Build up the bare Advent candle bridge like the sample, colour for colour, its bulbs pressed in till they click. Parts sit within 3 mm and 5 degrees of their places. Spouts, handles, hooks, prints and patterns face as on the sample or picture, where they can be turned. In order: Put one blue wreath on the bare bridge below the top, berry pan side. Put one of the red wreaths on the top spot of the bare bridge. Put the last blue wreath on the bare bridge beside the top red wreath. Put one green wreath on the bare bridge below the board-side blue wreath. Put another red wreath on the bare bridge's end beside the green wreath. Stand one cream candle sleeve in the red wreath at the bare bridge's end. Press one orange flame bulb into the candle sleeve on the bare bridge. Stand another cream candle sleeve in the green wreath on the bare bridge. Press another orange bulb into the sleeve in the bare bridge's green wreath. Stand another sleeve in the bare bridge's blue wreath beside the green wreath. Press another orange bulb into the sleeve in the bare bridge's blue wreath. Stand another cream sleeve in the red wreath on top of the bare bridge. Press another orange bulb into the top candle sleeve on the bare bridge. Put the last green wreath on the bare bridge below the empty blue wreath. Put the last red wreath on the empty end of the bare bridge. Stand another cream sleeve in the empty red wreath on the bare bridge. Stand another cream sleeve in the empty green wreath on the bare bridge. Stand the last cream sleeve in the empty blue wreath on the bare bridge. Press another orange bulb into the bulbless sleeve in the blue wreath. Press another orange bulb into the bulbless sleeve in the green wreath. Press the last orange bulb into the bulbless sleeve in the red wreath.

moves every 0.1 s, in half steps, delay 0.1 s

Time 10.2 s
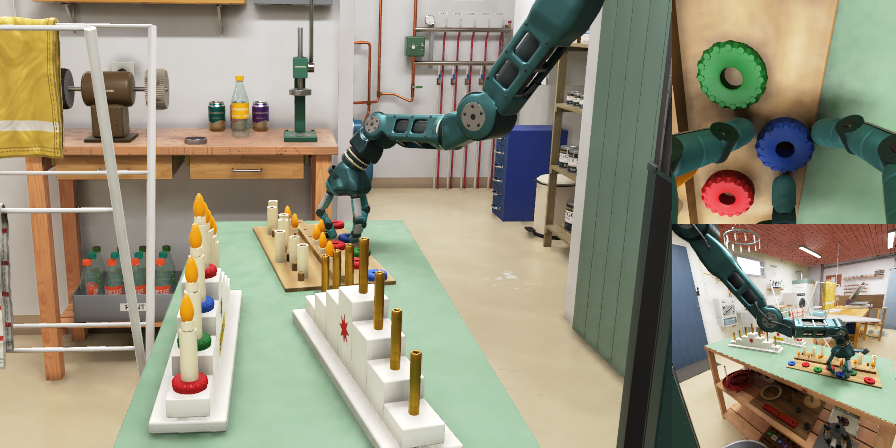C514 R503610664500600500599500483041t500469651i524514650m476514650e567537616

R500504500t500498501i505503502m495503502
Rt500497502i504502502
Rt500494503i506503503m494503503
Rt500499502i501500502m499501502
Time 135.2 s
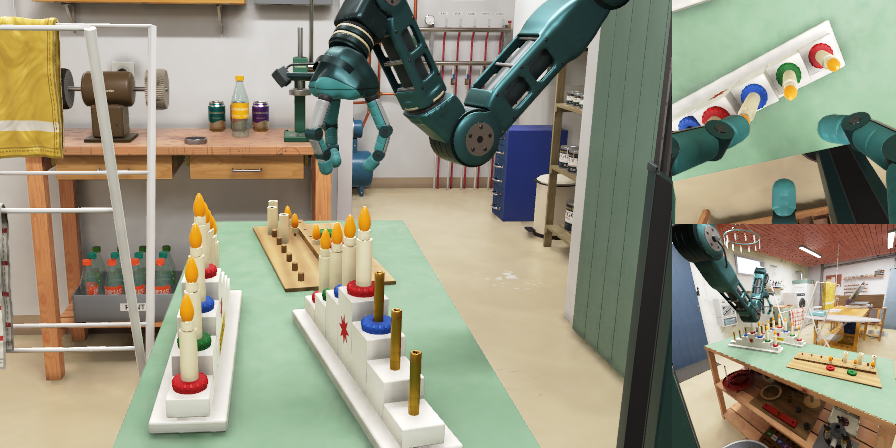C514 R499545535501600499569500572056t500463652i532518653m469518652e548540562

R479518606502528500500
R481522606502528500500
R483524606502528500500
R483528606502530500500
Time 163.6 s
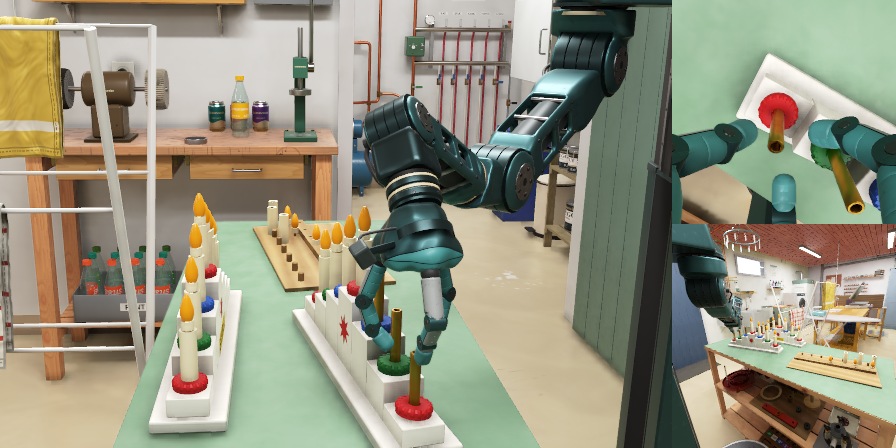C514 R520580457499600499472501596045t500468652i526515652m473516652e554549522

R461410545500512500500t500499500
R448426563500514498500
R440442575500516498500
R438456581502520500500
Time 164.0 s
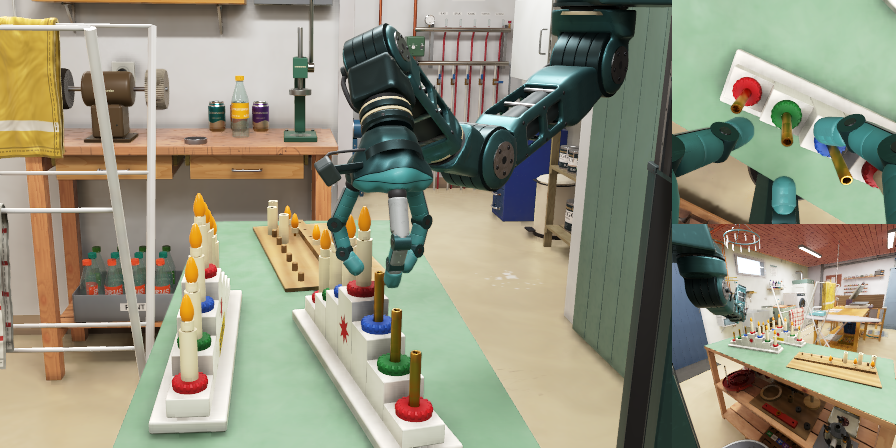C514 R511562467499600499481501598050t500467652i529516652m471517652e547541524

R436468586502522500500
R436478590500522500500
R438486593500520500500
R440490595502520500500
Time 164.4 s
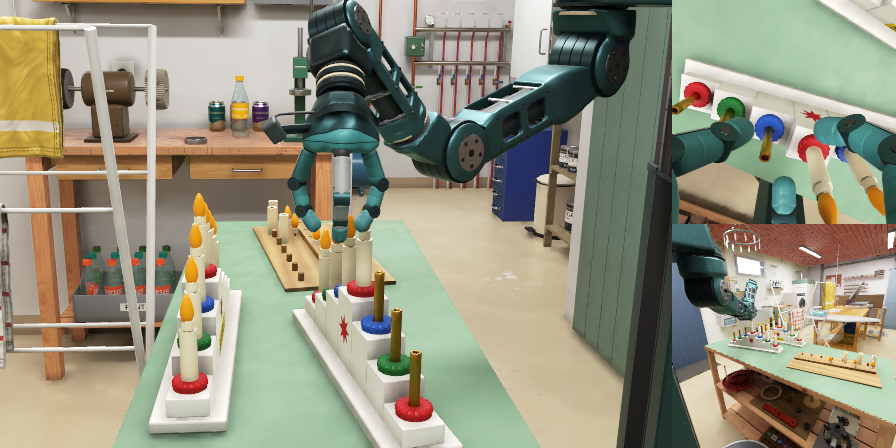C514 R497556486499600499497501600050t500467652i529517652m471517652e539540533

R442492597502522500500
R444496599500522500500
R448500599500522500500
R450500601500524500500
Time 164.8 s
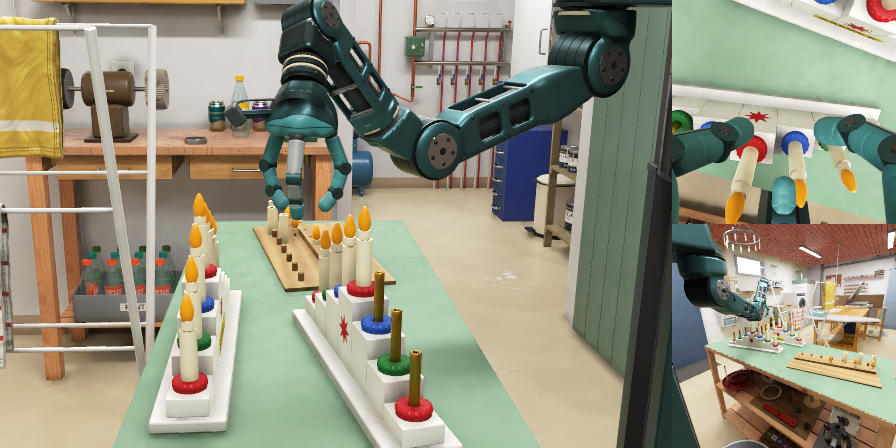C514 R485554507499600499512501599050t500467652i529517652m471517652e532542545

R453502603502524498500
R455504603502522498500
R457508605500522500500
R461508605500524502500
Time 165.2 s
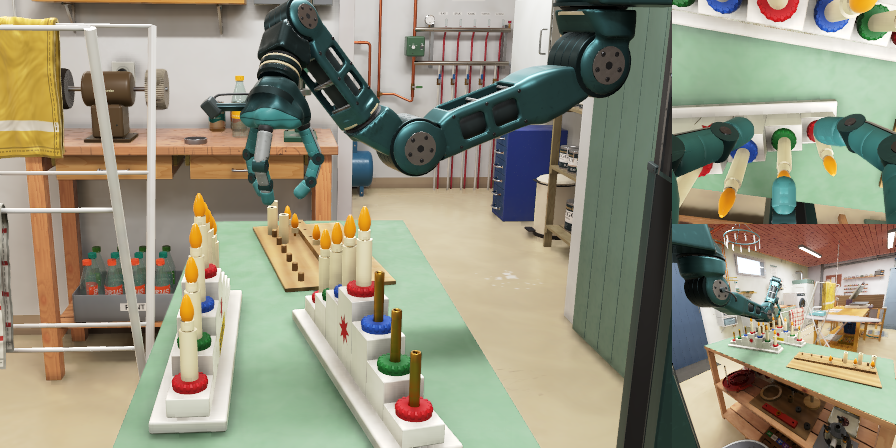C514 R475555528500600500529500596050t500467652i529517652m471517652e526543558

R465508607502524500500
R467508607502522500500
R471510607500522500500
R475512609500524500500
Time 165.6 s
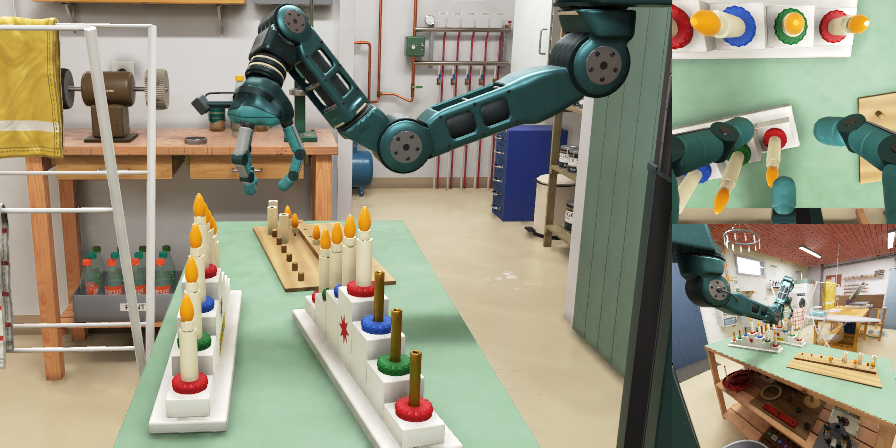C514 R467557554500600500547501588050t500467652i529517652m471517652e523545575

R477512611500524500500
R481512610502522500500
R485514612502522500500
R487514610500522500500
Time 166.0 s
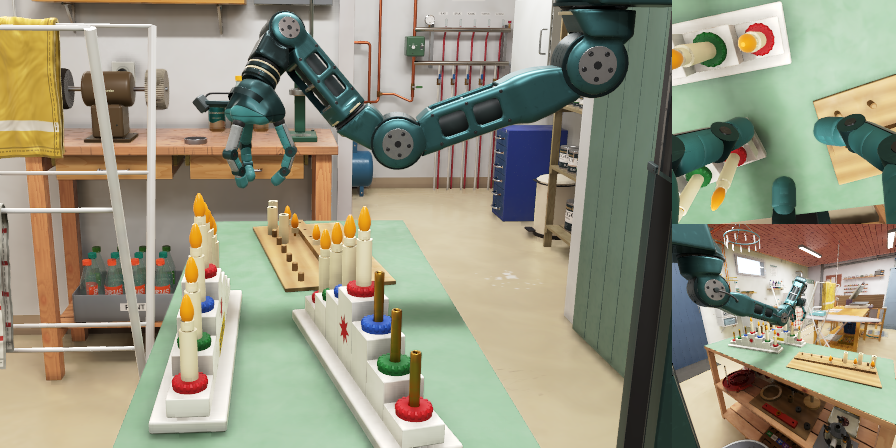C514 R463559575500600500560500580050t500467652i529517652m471517652e523545585

R489516610500522500500
R493516612500522500500
R497516612500524500500
R501518612502522500500
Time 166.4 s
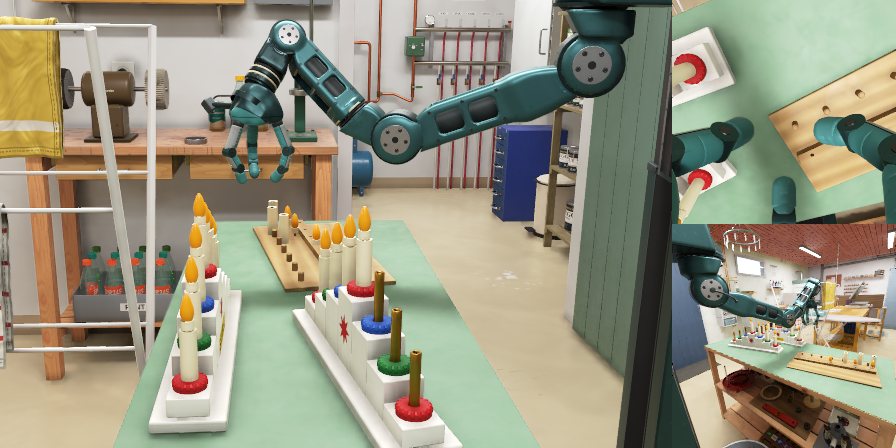C514 R461563599500600499572500569050t500467652i529517652m471517652e525545598

R503520610502522500500
R505520608500522500500
R507522610500522502500
R511526610502522502500
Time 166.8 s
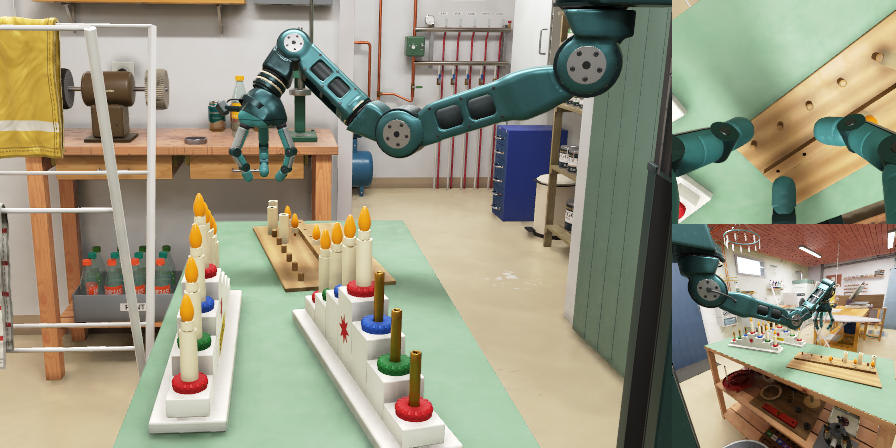C514 R462567622500600499583500556050t500467652i529517652m471517652e528545611

R515530608502520500500
R517534604500520500500
R518540600500520500500
R516552588502516500500
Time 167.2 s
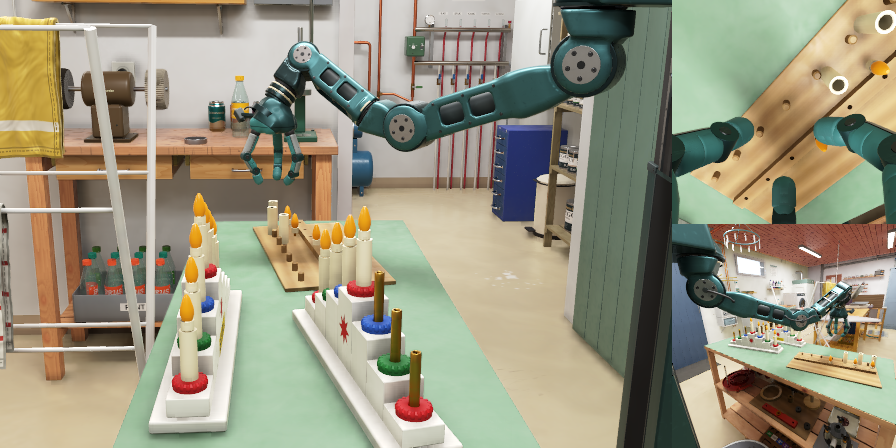C514 R465574645500600499590500543050t500467652i529517652m471517652e533544622

R514566570502512500500
R509574544500508500500
R504568520
R502550506502502502500
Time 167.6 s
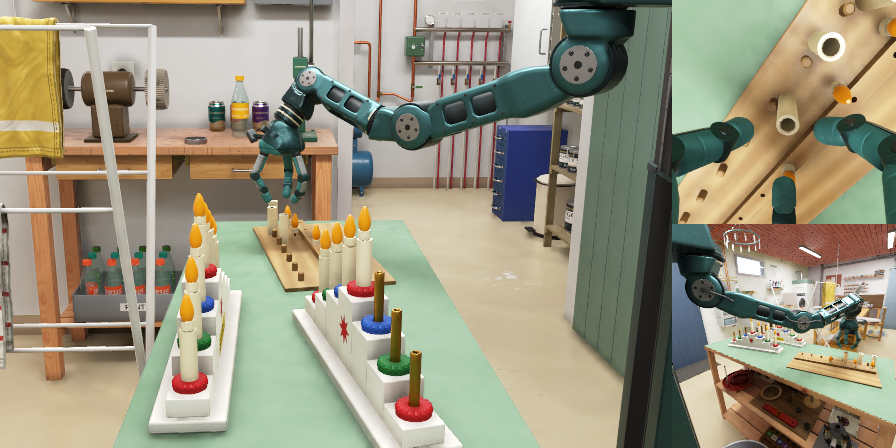C514 R468588658501600499594500535050t500467652i529517652m471517652e537544628

R500524500
R500506500
hold
hold
R500514500t500505500i496498500m503498500
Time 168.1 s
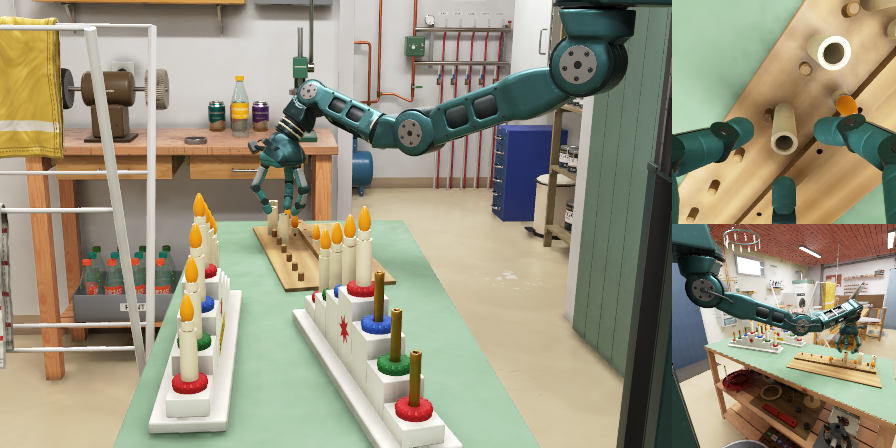C514 R468593659500600500594500535050t500467652i529517652m471517652e538547628

R500528500
R500532500t500505500i496498500m503498500
R500524500t500504500i496498500m503498500
R500514500t500504500i496498500m503498500
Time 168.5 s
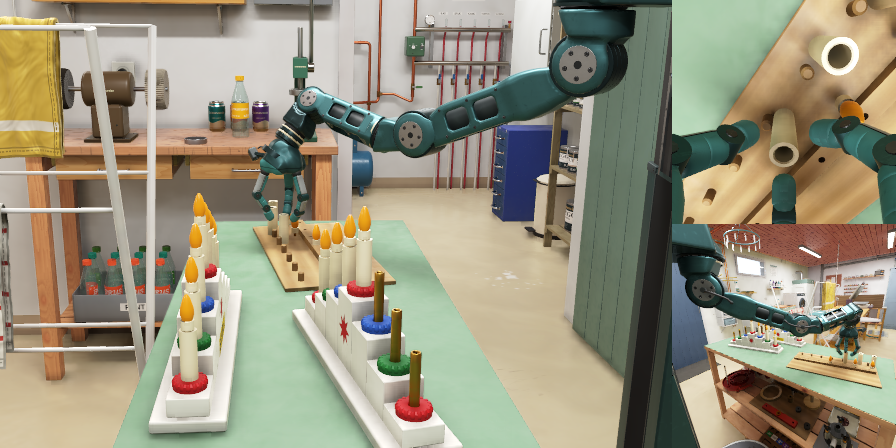C514 R468598659500600500594500535041t500472652i525514652m474515652e538548627

Rt500504500i496498500m503498500
Rt500504500i496498500m503498500
Rt500504500i496498500m503498500
Rt500504500i496498500m503498500
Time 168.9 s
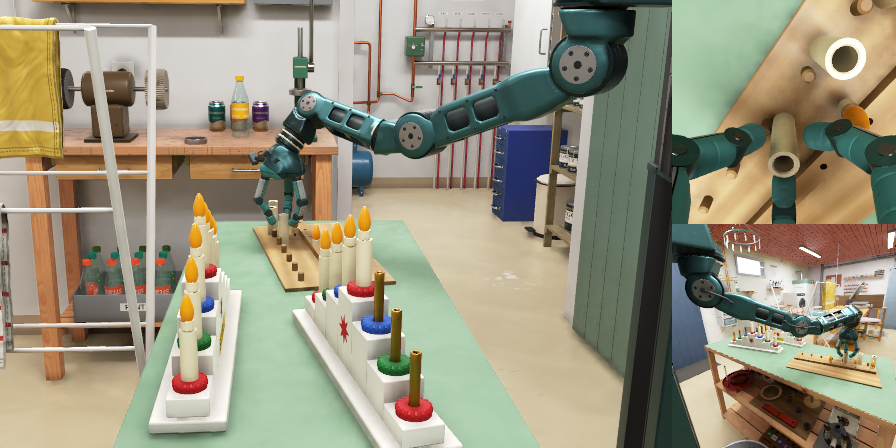C514 R468599659500600500594500535031t500477652i520512652m478513652e539548627

Rt500504500i496497500m503498500
Rt500504500i496497500m503498500
Rt500504500i496497500m503498500
Rt500504500i495497500m503498500
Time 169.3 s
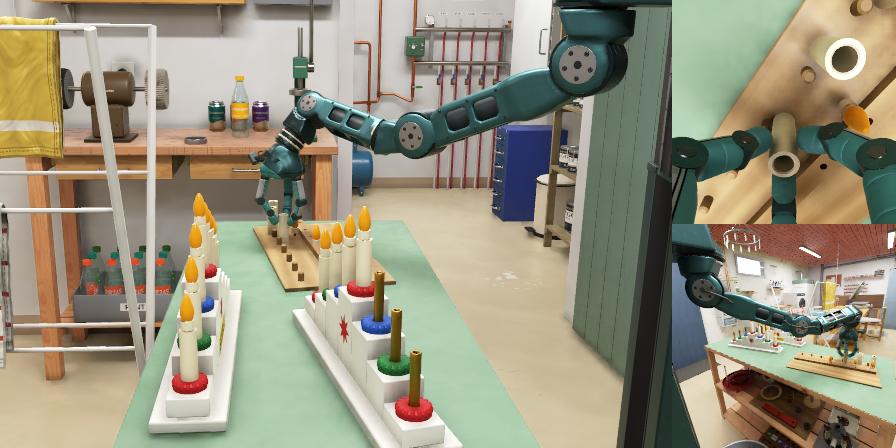C514 R468599659500600500594500535022t500482652i516509653m481511652e539548627

R500496500t500504500i495497500m503498500
R500472500t500501500i499499499m499500500
R500444498t500504498i493496496m506496497
R498416488500498500500t500509495i487493492m512493493
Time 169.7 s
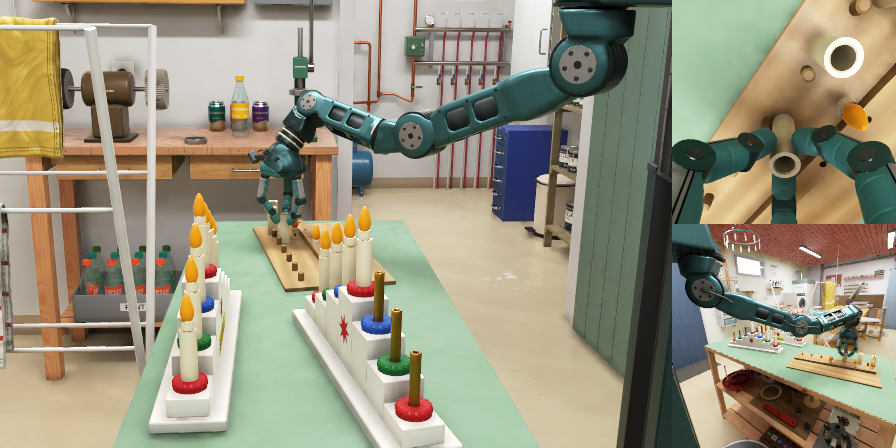C514 R468597659500600500594500535017t500485653i513508653m483510653e538548627

R495402476500496498500t500513493i483491490m516490491
R489404454500494498500
R486420430500492500500t500509496i487493493m513492494
R482440408500488500500t500507497i489494494m511493495
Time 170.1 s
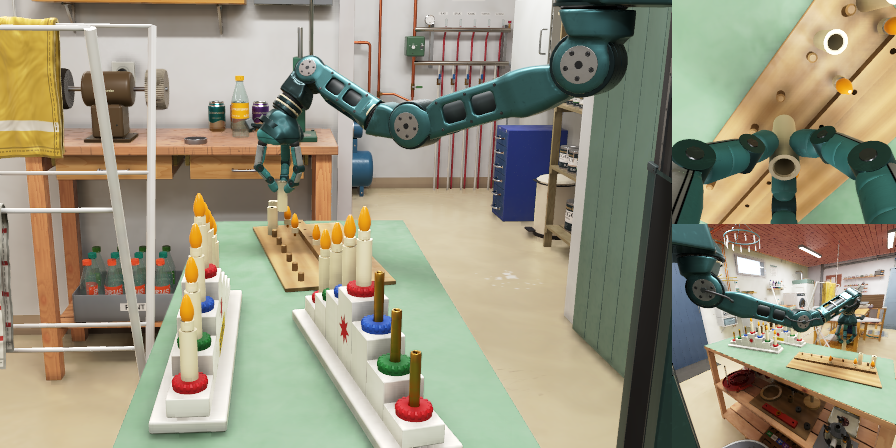C514 R467578654500600500593500537014t500487651i512507652m484509651e535543626

R482456398500486498500t500509496i487493493m513492494
R485468392498486498500t500508496i489494494m512493494
R487474390498486500500t500507496i490494494m511494494
R489480390500484500500
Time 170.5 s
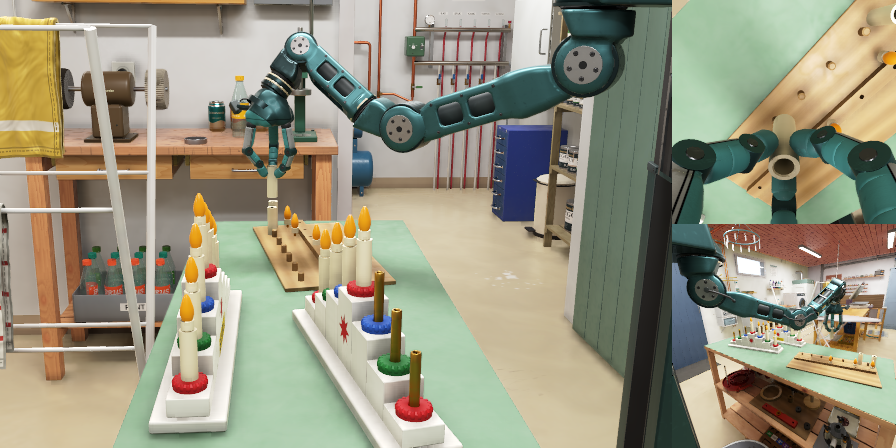C514 R463568633500600500589500546014t500486652i512507652m484509652e530544617

R491482388500484500500
R495486386498484500500
R497488386498484500500
R501490386500484500500
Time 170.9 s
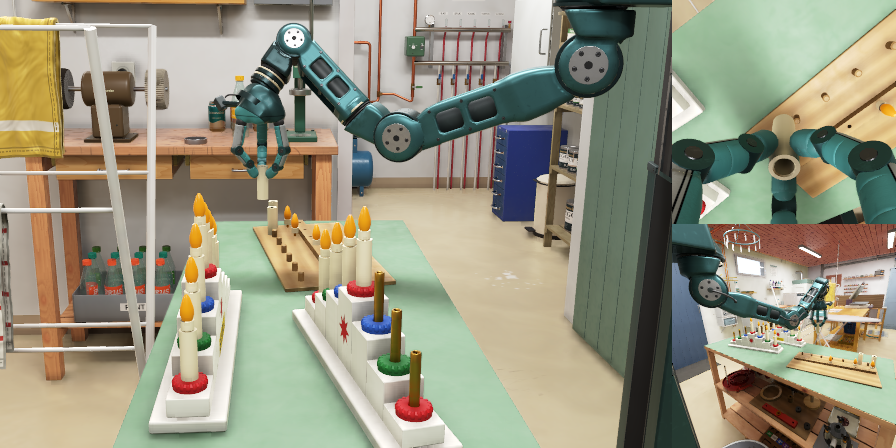C514 R461564609500600500583500556015t500486651i512507652m484509651e527546604

R505492388500484500500
R509494386500484498500
R511494386498484498500
R513494386498484500500
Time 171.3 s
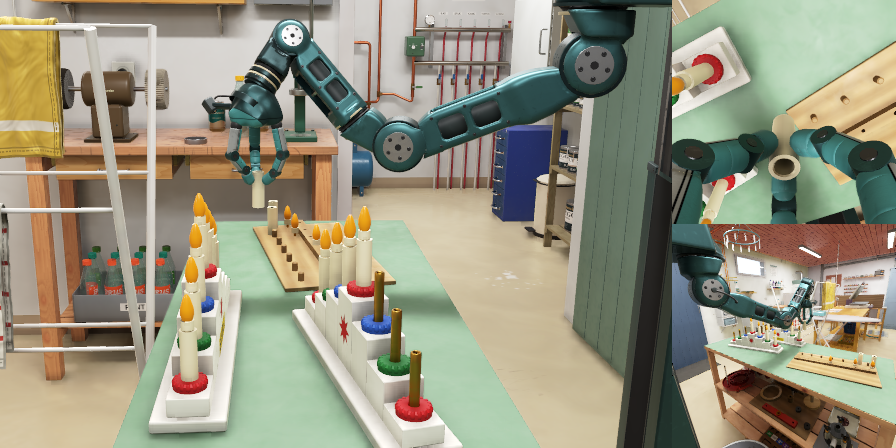C514 R462562582500600500575500566015t500486651i512507652m484509651e525548587

R517496388498484500500
R521496388500484500500
R523496389500484500500
R527498389500484500500
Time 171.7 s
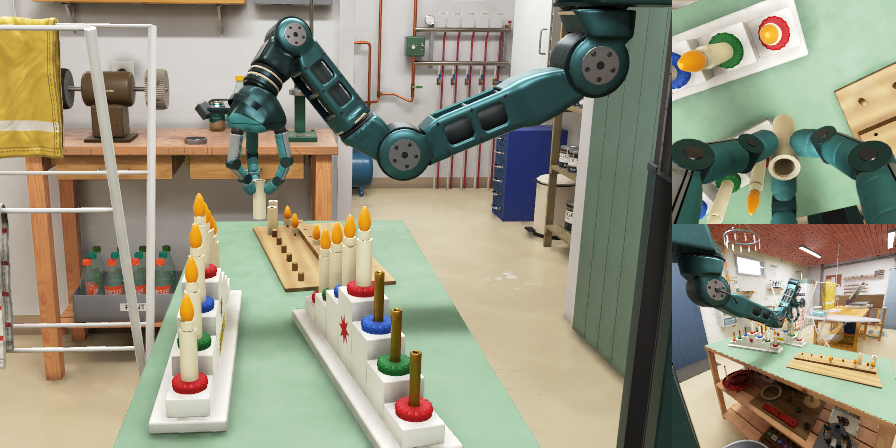C514 R466561561500600500568500574015t500486651i512507652m484509651e525549577

R531498391498484500500
R535498391498484500500
R537498393500484500500
R539498395500484500500
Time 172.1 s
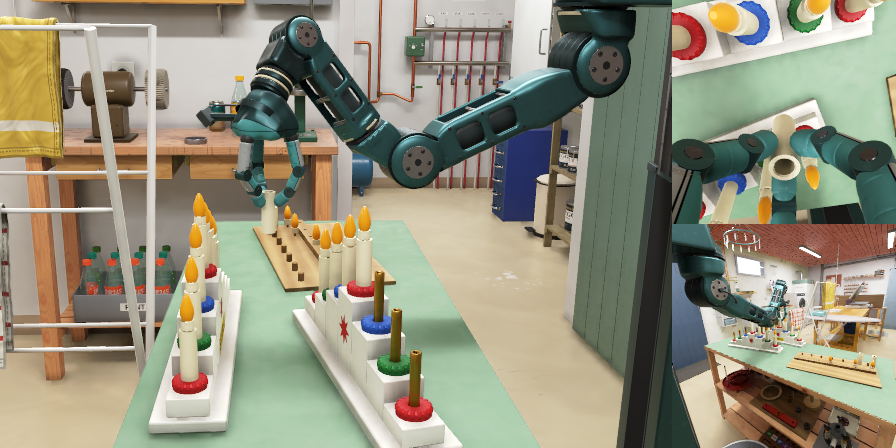C514 R472561537500600500558500581015t500486651i512507652m484509651e528549563

R543498395500484500500t500507497i489495495
R547500395498484500500i489495495
R549500397498484500500i489495494
R552500399500484500500i489495494
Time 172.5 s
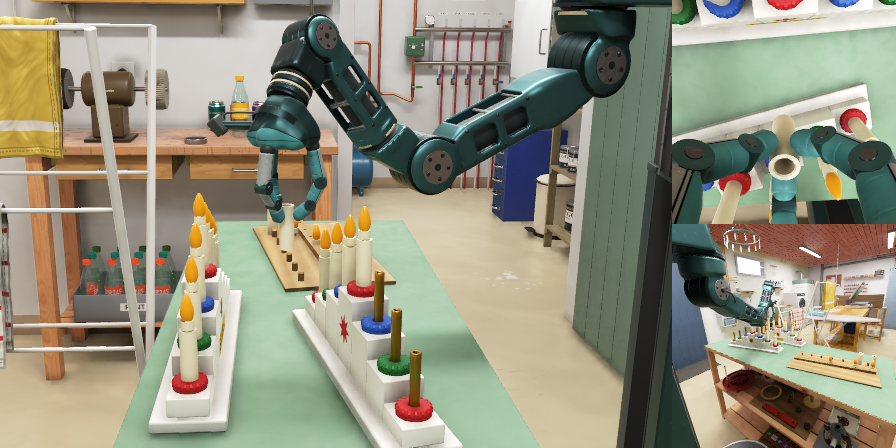C514 R481561514500600500548500588015t500486651i512507652m484509651e532549550

R554500401500484500500i489495494
R558502401498484500500i489495495m511493495
R560502403498484500500i489495495m511493495
R562502405500484500500i489495495m511493495
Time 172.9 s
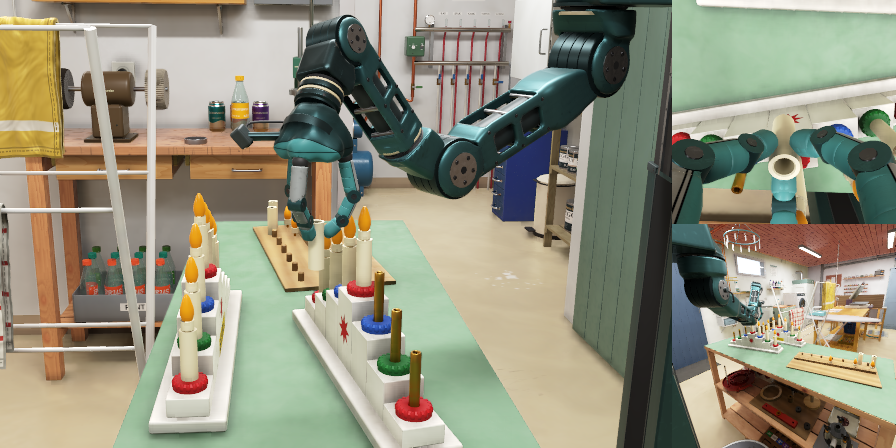C514 R492561493500600500537500593015t500486652i512507652m484509651e539547538

R564502406500484500500i489495494m511493494
R568504408500484500500i489495494m511493494
R568504410498486500500i489495494m511493494
R568506416498486500500i489495494
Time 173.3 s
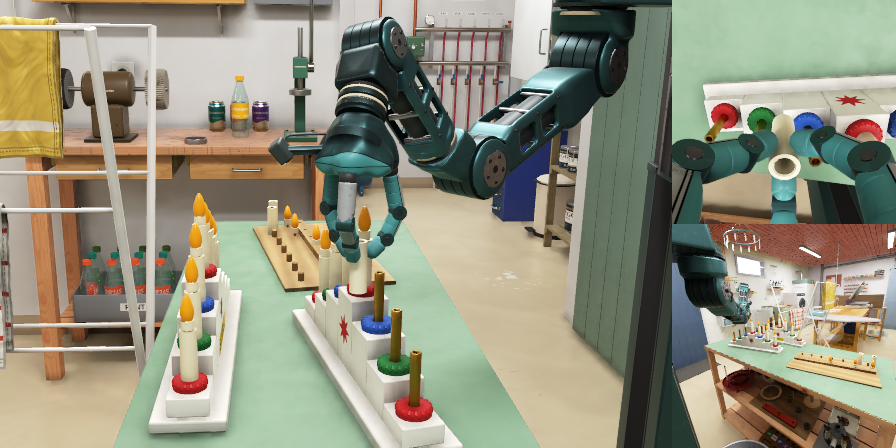C514 R506561473500600500526500597015t500486652i512507652m484509652e547545526

R566508422498486500500i489496494m511493494
R549514443500490500500i489496494m511493494
R531518467500494500500i489496494m511493494
R512514486i489496494m511493494
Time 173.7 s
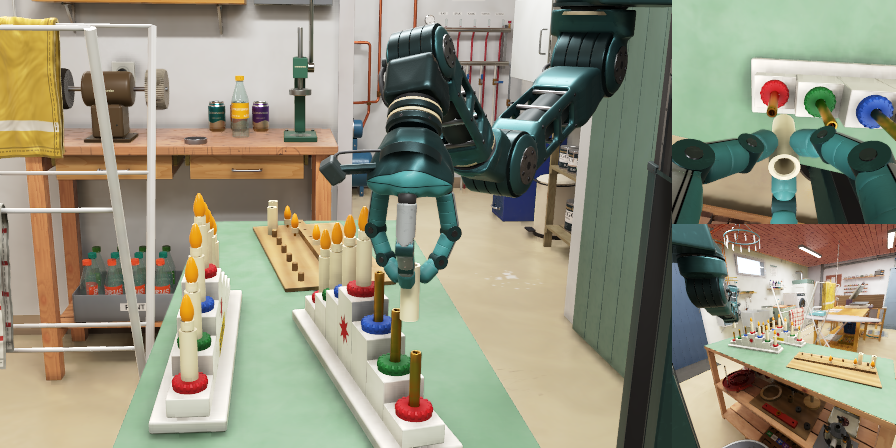C514 R520564456500600500517500599015t500486652i512507652m484509652e556542518

Ri489496494m511493494
Ri489496494m511493494
Ri489496494m511493494
R500500500i489496495
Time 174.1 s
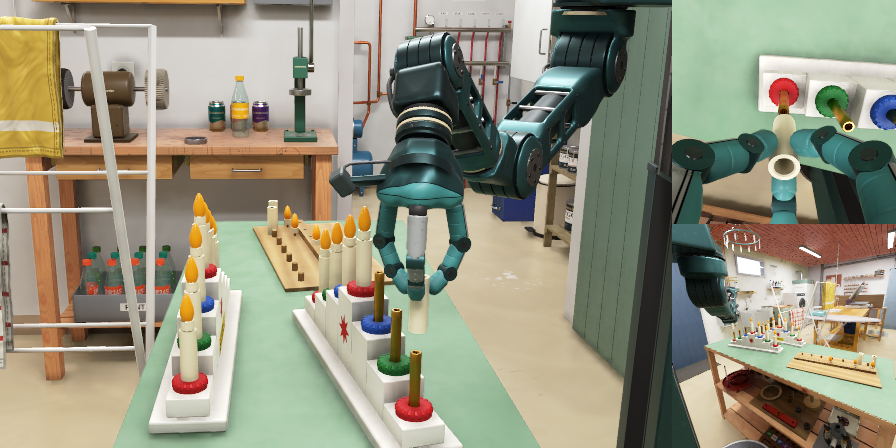C514 R521565455500600500516500599015t500486652i512507652m484509652e556543518

R500510500i489496495m511493494
R498518500i489496495m511493494
R498524500i489496494m511493494
R498522500i489496494m511493494
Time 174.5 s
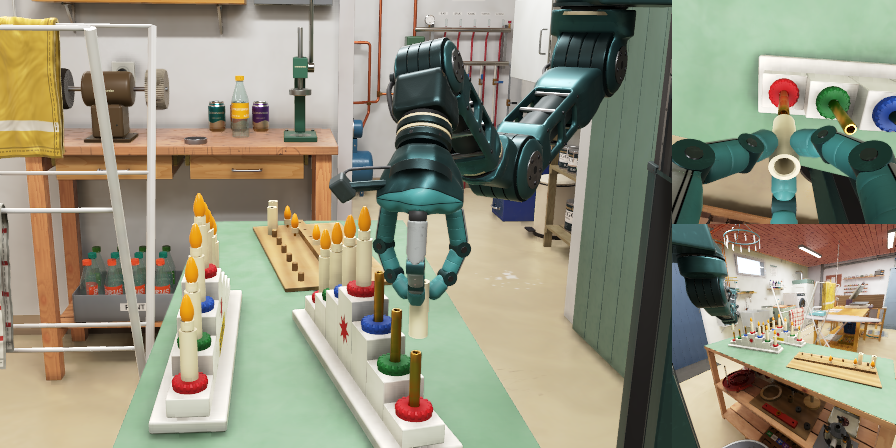C514 R521568455500600500516500599015t500486652i512507652m484509652e556545518

R500522500i489496494m511493494
R500524500i489496495m511493494
R500530500i489496495m511493494
R500540500i489496495m511493494
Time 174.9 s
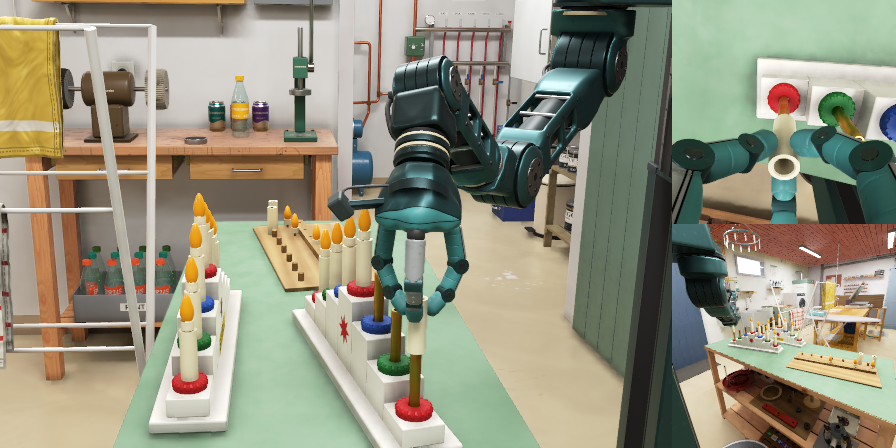C514 R521573455500600500516500599015t500486652i512507652m484509652e557548520

R500552500i489496495m511493494
R500558500i489496495m511493494
R500550500i489496495m511493494
R500536500i489496495m511493494
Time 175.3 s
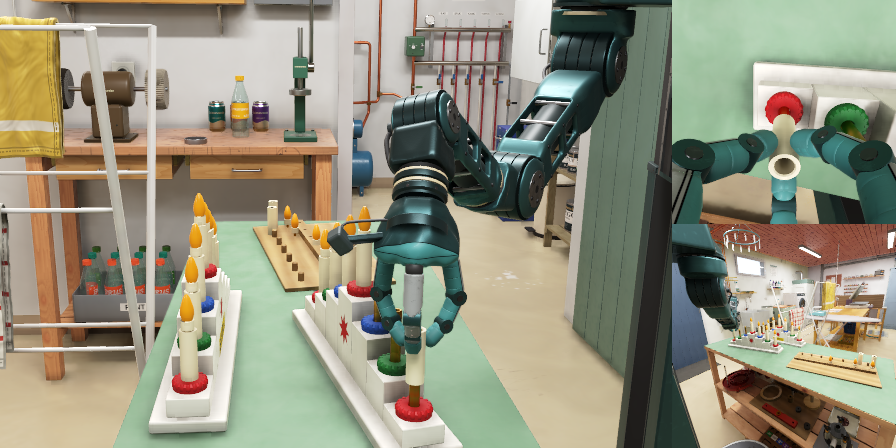C514 R521583455500600500516500599015t500486652i512507652m484509652e558552521

R500520500i489496495m511493494
Ri489496495m511492494
Ri489496495m511492494
Ri489496495m511492494
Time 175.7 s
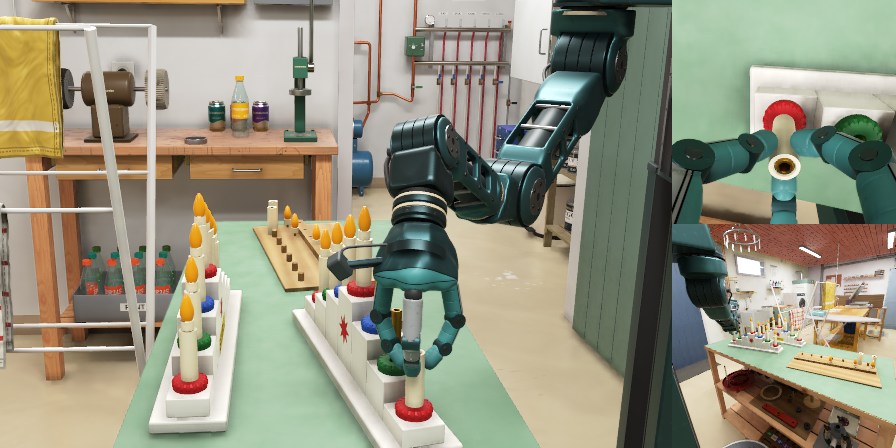C514 R521588455500600500516500599015t500486652i512507652m484509652e559554522

Rt500505498i492497496m508494496
Rt500502500i497499499m503498499
R500496502t500499500i501500500m499500500
R500476502i501501500
R498450502t500498499i502501499m499501499
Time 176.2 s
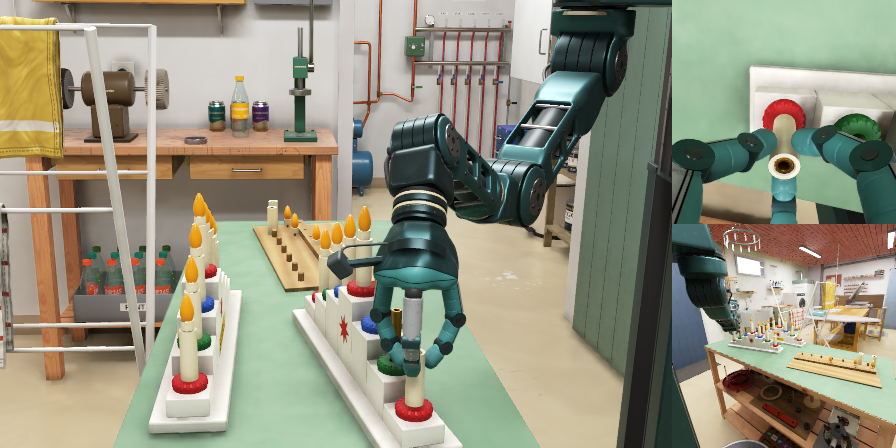C514 R521587455500600500516500599018t500484652i513508653m483510652e559554522

R492422508500502500500t500498500i502501500m498501500
R486408520500506500500t500494500i506504500m495503500
R469412539500510500500t500489500i510506500m491505500
R455428557500514500500t500490500i509505500m492504500
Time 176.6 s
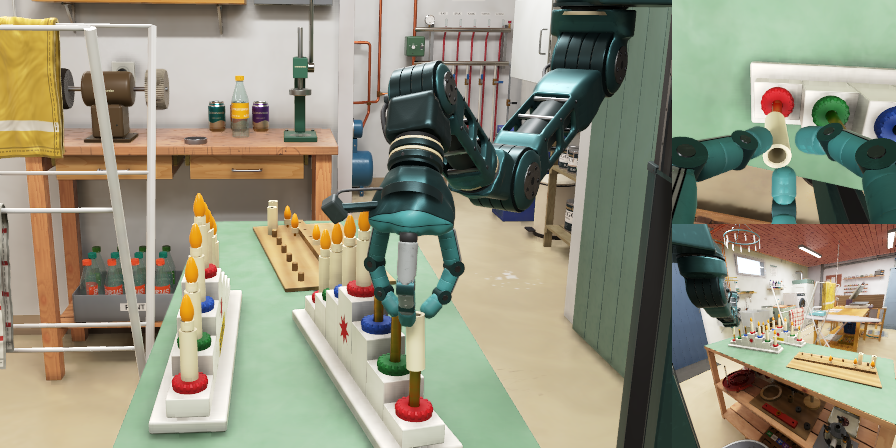C514 R517568459500600500520500598030t500478652i519511652m478513652e555546521

R444446571500518500500m496502500
R438462581500520500500m500500501
R436474586500522500500
R438482589500522500500
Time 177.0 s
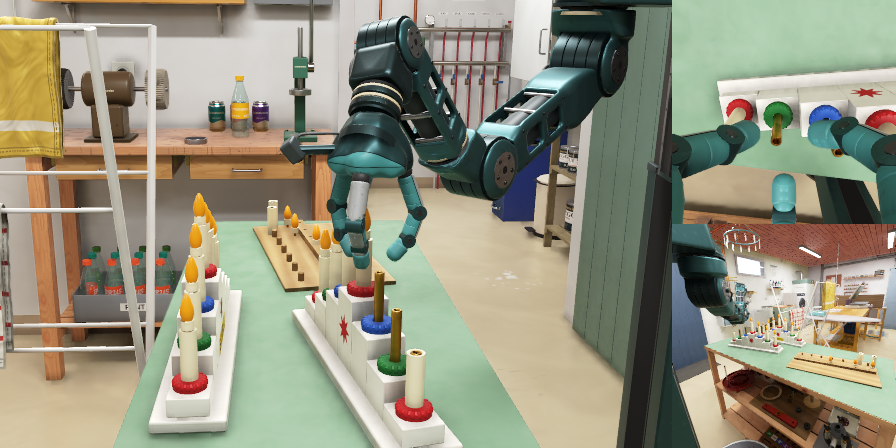C514 R506560473500600499532501595041t500472652i525514652m474515652e548545525

R438488591500522500500
R440492593500524500500
R442494595500524502500
R444494595500524502500
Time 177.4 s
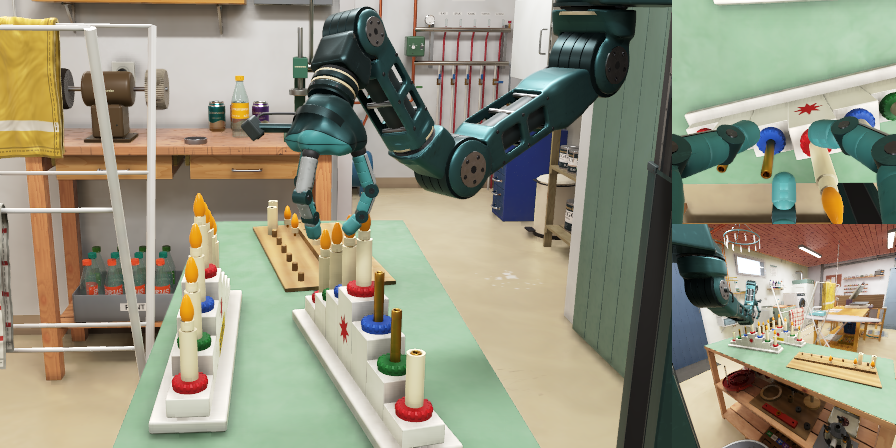C514 R493557492499600498548502588041t500471652i525514652m475515653e540547535

R446496595500524502500
R448500597500524502500
R450502599500522500500
R452502599498522500500
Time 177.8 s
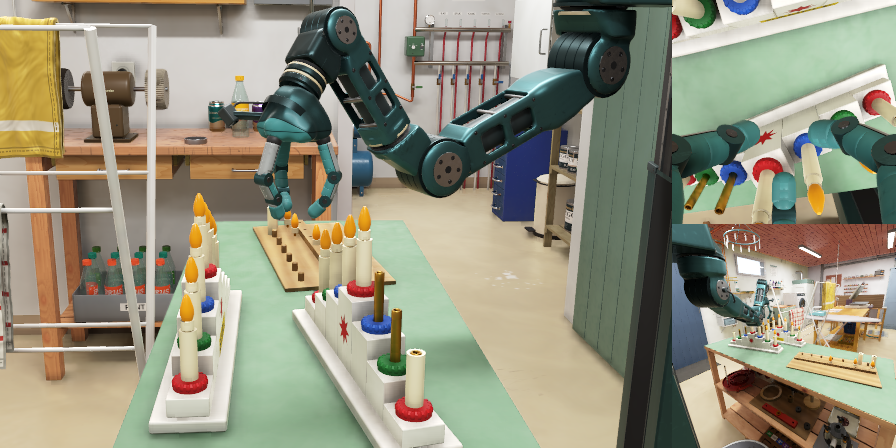C514 R482557513498600498562503578041t500471652i525514652m475515653e534549546

R454502599498524502500
R458502601500524502500
R459504603502524502500
R461506603500524502500
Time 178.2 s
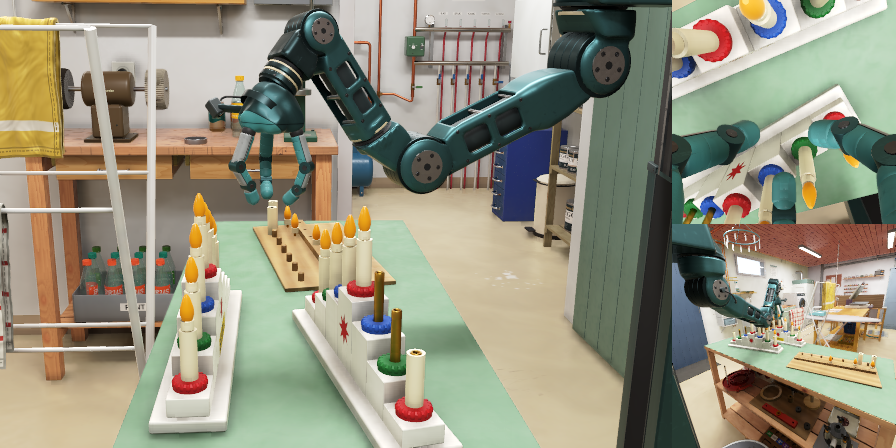C514 R471558537496600497576504565041t500471652i525514652m475515653e529550562

R463506603500524502500
R465506605500524502500
R469506605500526502500
R473508605500526502500
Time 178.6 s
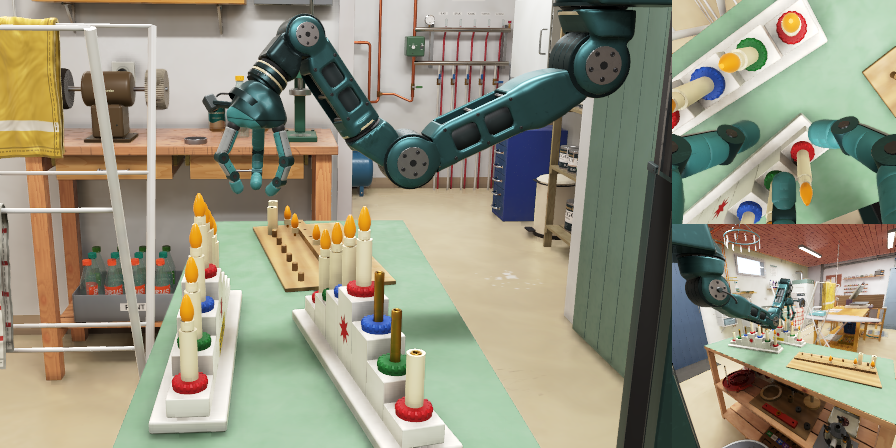C514 R464559557495600498585506552041t500471652i525514652m475515653e527551571

R475508607500524502500
R475508607500524502500
R479508608502524502500
R483510608502524502500
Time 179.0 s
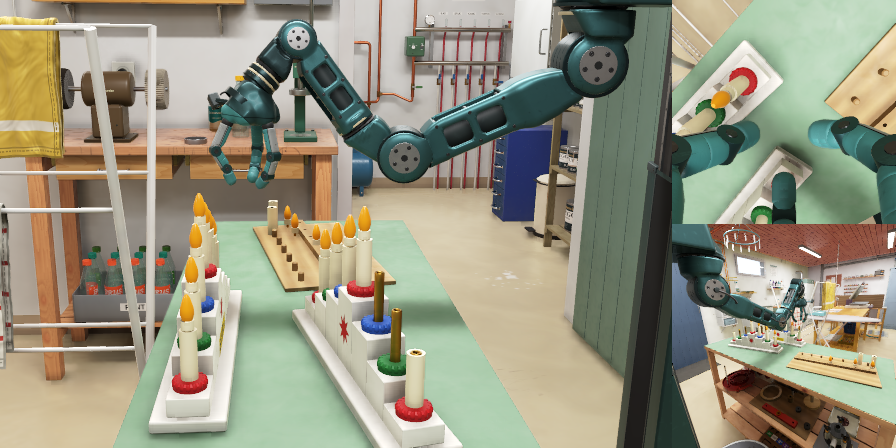C514 R458561582493600498594507533041t500471652i525514652m475515653e526551587

R485510608500524502500
R487510608500526502500
R491512608502526502500
R493514608502524502500
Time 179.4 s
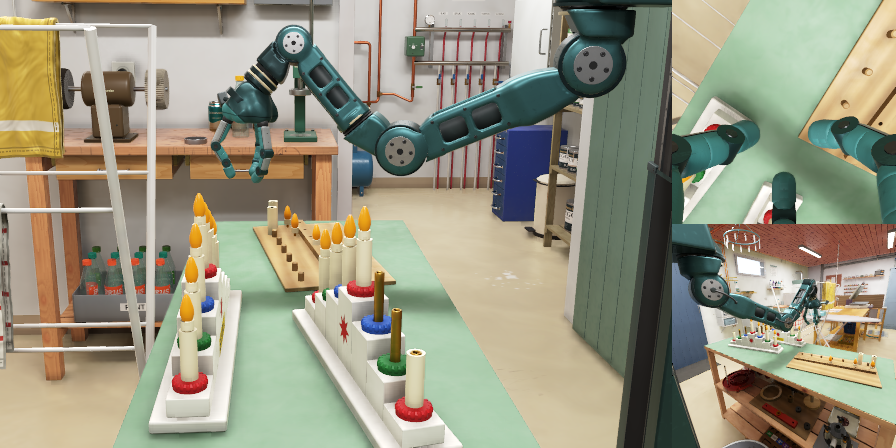C514 R456563603492600500598508517041t500471652i525514652m475515653e527550595

R495514610502524504500
R497512610500524504500
R499514608500524502500
R503516608502524502500
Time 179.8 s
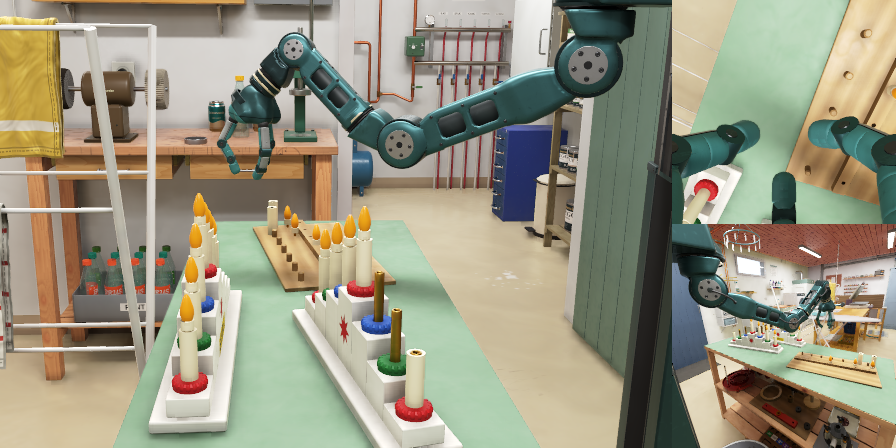C514 R455566629491600501600509497041t500471652i525514652m475515653e529548609

R505518608502522502500
R507520606502522502500
R509524606502524502500
R511528604502524502500
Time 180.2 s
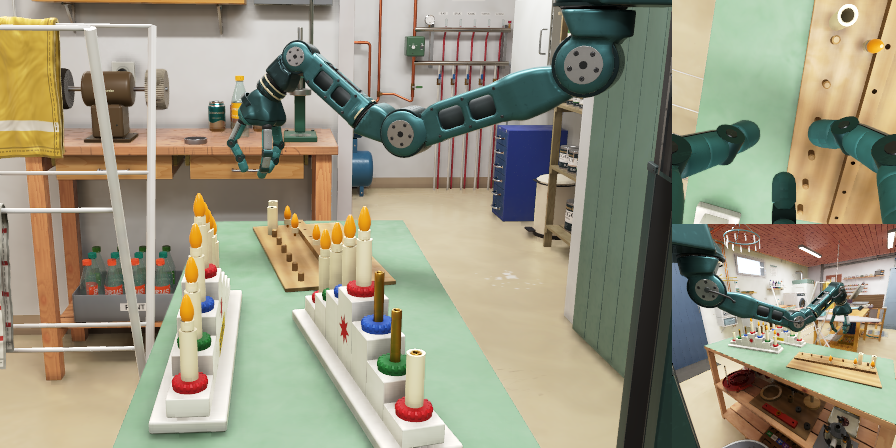C514 R456570649490599503598510483041t500471652i525514652m475515653e531546617

R514536602502522502500
R514544594502520502500
R512558574502516502500
R509568552502510502500
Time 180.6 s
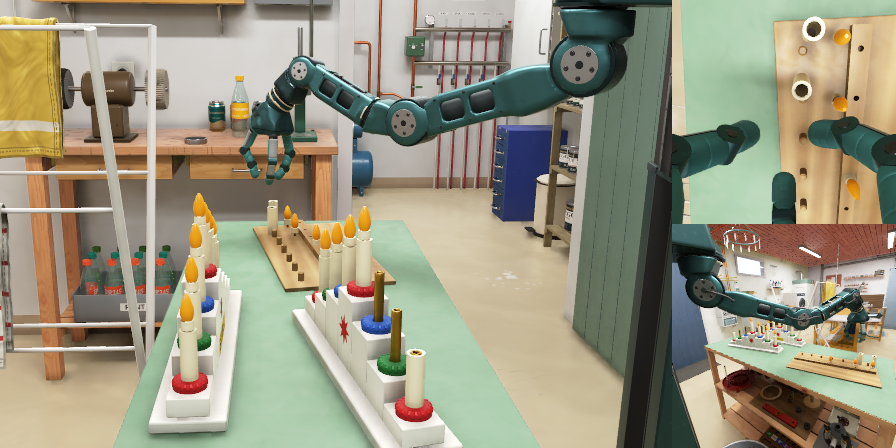C514 R459578670490599505594511468041t500471652i525514652m475515653e534542626

R505568528502506502500
R502558510
R500534502
hold
